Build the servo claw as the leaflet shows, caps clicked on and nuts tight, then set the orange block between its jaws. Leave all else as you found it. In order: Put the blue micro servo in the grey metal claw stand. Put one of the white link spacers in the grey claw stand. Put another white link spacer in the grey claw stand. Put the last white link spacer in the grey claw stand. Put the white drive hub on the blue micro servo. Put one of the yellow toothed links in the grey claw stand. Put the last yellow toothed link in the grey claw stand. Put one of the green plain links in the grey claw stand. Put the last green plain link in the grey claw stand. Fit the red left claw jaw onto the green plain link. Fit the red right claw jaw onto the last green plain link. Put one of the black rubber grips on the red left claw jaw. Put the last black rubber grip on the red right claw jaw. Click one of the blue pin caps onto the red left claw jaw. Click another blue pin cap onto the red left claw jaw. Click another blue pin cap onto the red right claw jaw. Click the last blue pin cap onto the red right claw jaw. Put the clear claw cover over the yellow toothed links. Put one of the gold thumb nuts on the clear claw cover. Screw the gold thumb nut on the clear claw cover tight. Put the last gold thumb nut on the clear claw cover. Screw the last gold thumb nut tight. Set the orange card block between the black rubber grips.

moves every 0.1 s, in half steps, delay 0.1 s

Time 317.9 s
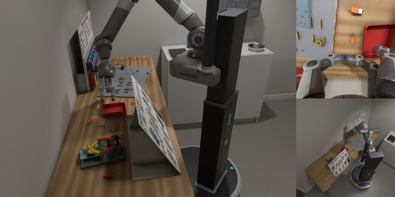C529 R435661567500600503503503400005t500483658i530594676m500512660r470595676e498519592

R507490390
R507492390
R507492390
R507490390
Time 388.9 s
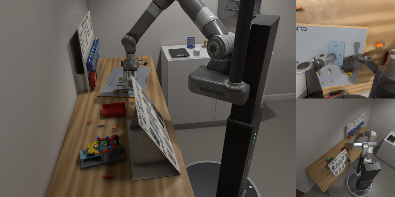C529 R467669601499599487488487402053t500461662i530624657m500537664r470622659e536531595

R528500539501508499500 B500500523
R527498538500510500500 B501500522
R525498539500510500500 B501500521
R527500538500508500500 B501500521
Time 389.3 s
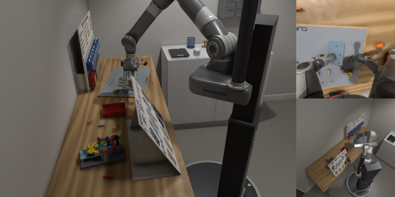C529 R467669602499599487488487402053t500461662i530624657m500537664r470622659e536531593

R527500535500508500500 B501500521
R525500536500508500500 B501500521
R523500536500508500500 B500500520
R524500535500508500500 B500500520
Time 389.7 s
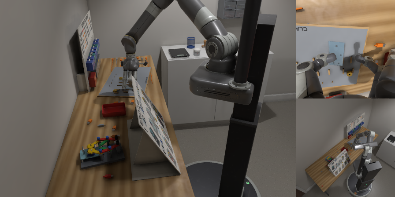C529 R467669602499599487488487402053t500461662i530624657m500537664r470622659e535531593

R526500534500508500500 B501500520
R524500535500508500500 B501500519
R523500533500508500500 B501500518
R524500532500508500500 B501500518
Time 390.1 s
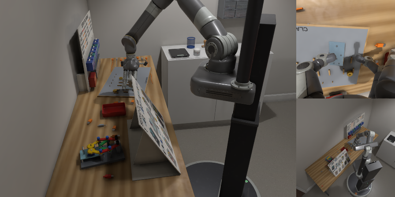C529 R467669602499599487488487402053t500461662i530624657m500537664r470622659e535530592

R523500531500508500500 B500500518
R521500532500508500500 B500500518
R520498531500506500500 B501500517
R520500531500506500500 B501500516
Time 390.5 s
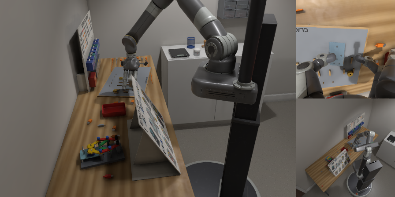C529 R468669602499599487488487402053t500461662i530624657m500537664r470622659e535530591

R520502528500506500500 B501500516
R521500529501506499500 B500500516
R520498528501506499500 B500500515
R519500526500506500500 B501500515
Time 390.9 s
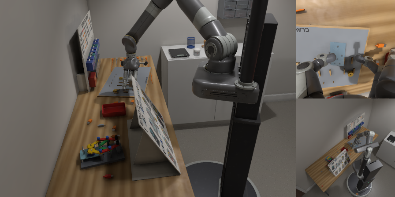C529 R468669602499599487488487402053t500461662i530624657m500537664r470622659e534530590

R517500525500506500500 B501500514
R517500525500506500500 B500500513
R517500525500506500500 B500500513
R518500522500506500500 B501500513
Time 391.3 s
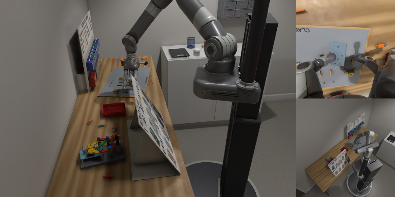C529 R468669603499599487488487402053t500461662i530624657m500537664r470622659e534530590

R513500520500506500500 B501500512
R513500520500504500500 B500500511
R515500522500504500500 B500500511
R516500520500504500500 B500500510
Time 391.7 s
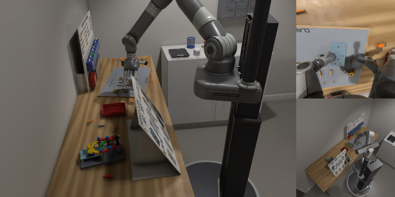C529 R468669603499599487487487402053t500461662i530624657m500537664r470622659e534530589

R512500519500504500500 B500500510
R512500516500504500500 B501500509
R512500516500504500500 B501500508
R511500517500504500500 B500500508
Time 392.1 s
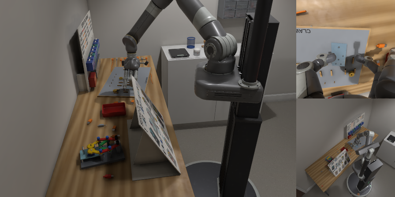C529 R468669604499599487487487402053t500461662i530624657m500537664r470622659e534530589

R511500515500504500500 B500500508
R511500512500504500500 B500500507
R509500513 B500500506
R509500513500502500500 B500500505
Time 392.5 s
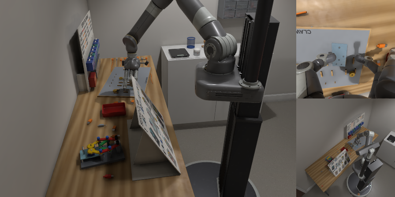C529 R469669604499599487487487402053t500461662i530624657m500537664r470622659e534530589

R507500510500504500500 B500500505
R505500509 B500500504
R505500509 B500500504
R507500507500502500500 B500500503
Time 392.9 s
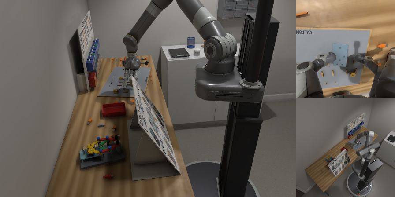C529 R469669605499599487486487402053t500461662i530624657m500537664r470622659e534530589

R504500504 B500500502
R504498504 B501500502
R503500506
R501500504
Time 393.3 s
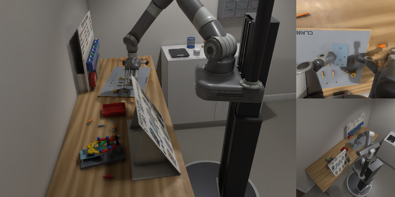C529 R469669605499599487486487402053t500461662i530624657m500537664r470622659e534530589

R504500504500502500500
hold
hold
hold
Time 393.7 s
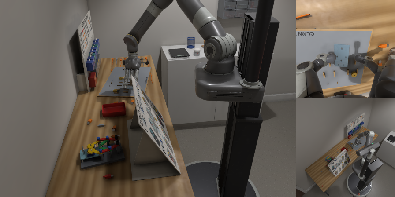C529 R470669606499599487485487402053t500461662i530624657m500537664r470622659e534530589

R504504504
R508508509500502500500
R505508509
R501506504
R501502501
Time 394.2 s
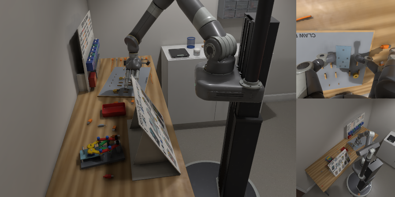C529 R471671607498599487484487402053t500461662i530624657m500537664r470622659e535531590

R501500501
R501500501
hold
hold
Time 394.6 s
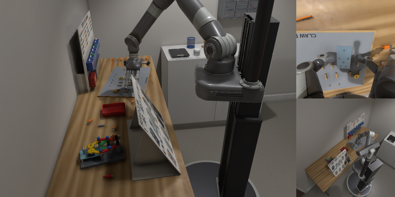C529 R471671608498599487484487402053t500461662i530624657m500537664r470622659e535531591

hold
R500514500
R500528500
R500530500499500501500
R500522500t500502497m500497496r500502498
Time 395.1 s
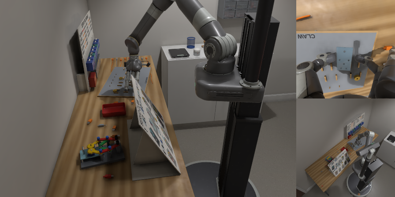C529 R471675608498599487484487402053t500461662i530624657m500537664r470622659e533534592

R500514500t500502499m500498499
R500510500t500504499i500496503m500494499r500500499
Rt500506498i500493506m500490498r500497503
R500506497t500507498i500492506m500489496r500493505
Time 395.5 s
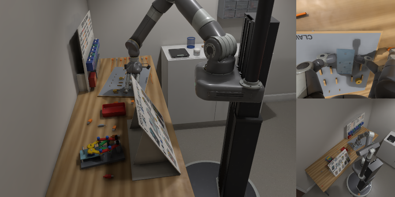C529 R471678608498599487484486402048t500463660i530623658m500534662r470621661e533535593

Rt500505499i500492506m500491495r500494505
Rt500504498i500492506m500496497
Ri500493505m500497498r500496502
R501498499r500501499
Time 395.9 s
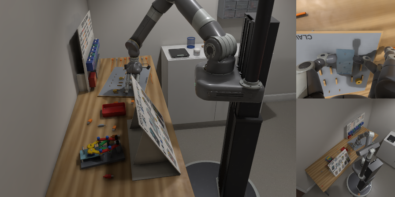C529 R471678608498599487484486402043t500464659i530614665m500530660r470614666e533535593

R501488499i500499501r500502499
R500478500t500505499m500494499r500499500
R500472500
R500470500t500506499i500498501m500492498r500498501
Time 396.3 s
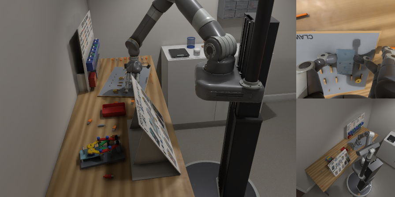C529 R471676608498599486484486402043t500465658i530611668m500532660r470613666e534534592

R500474500t500507498m500491497r500495503
R501484499i500497502m500490496r500494504
R500494500t500507497i500495503m500488495r500493504
Rt500508497i500494503r500494504
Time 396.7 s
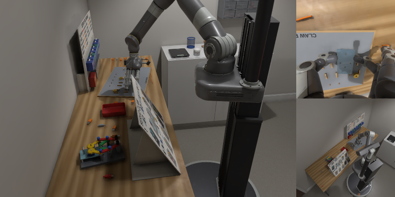C529 R471670607498599486484486402043t500466658i530608669m500532661r470607670e536530591

Ri500495503m500487495r500494503
R500500497t500509497i500494503m500486495r500494503
R495498483501504499500i500494503r500495502
R487494466503508500500r500496502
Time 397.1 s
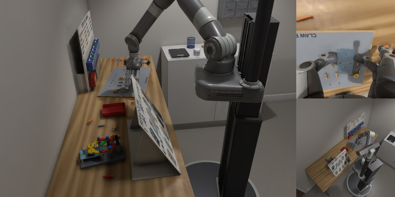C529 R471670607498599486484486402043t500466658i530602673m500532661r470600674e536530591

R480492443504514499500i500496502r500497502
R473490424506518497500
R467490408509520498500
R464488399509522498500
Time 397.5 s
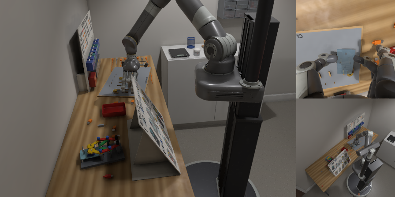C529 R467669596498599489474489404042t500466659i530596676m500532661r470596676e531526583

R465488397506526497500
R466490398506530497500
R467490397506536497500
R468490394504540499500
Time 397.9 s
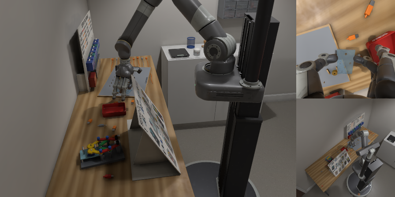C529 R458666571498600496452496412042t500466659i530596676m500532661r470596676e520520561

R470490394503544497500
R470492397501546499500
R469492395501550499500
R470492394501552499500
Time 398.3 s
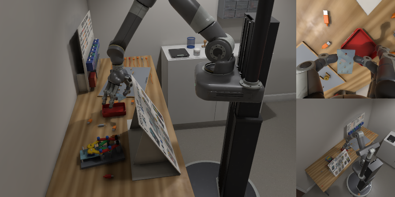C529 R452664547499600499425498434042t500466659i530596676m500532661r470596676e514518543

R472492396500554500500
R472492396500556500500
R473494397500558500500
R472494396500558500500
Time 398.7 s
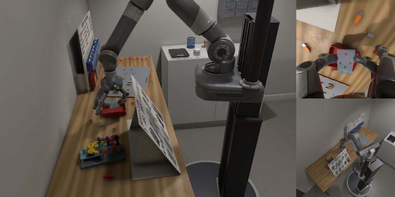C529 R446663527499600500406499466042t500466659i530596676m500532661r470596676e511519530

R473494394500560500500
R473492394500560500500
R473494394500560500500
R472494396499562501500
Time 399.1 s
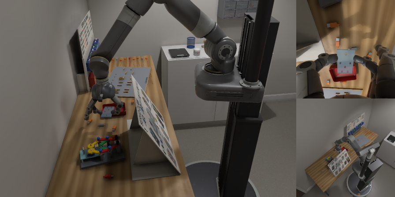C529 R440661504500600501401500512042t500466659i530596676m500532661r470596676e509522513

R472494396500562503500
R473494397501562501500
R473494394500562500500
R473494394500560500500
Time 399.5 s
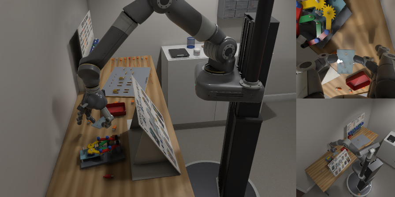C529 R433660477500600501422499562042t500466659i530596676m500532661r470596676e508530492

R474494398501558501500
R476494406500556503500
R479496421499548501500
R483498440499536501500
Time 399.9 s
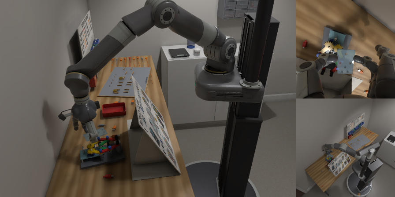C529 R428659457501600502452498588042t500466659i530596676m500532661r470596676e508538481

R489502461499522501500
R495508480500512500500
R497510494
R499508499499502501500
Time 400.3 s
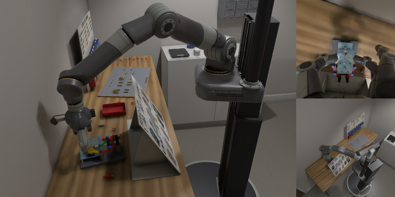C529 R426660448501600502471498596042t500466659i530596676m500532661r470596676e508545475

hold
R500502500
hold
hold
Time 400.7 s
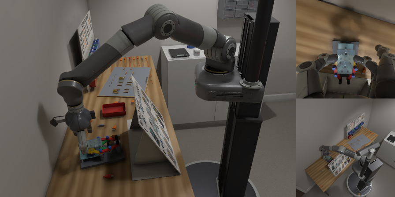C529 R426661447500600501472499596042t500466659i530596676m500532661r470596676e508545475

R501498501
hold
hold
hold
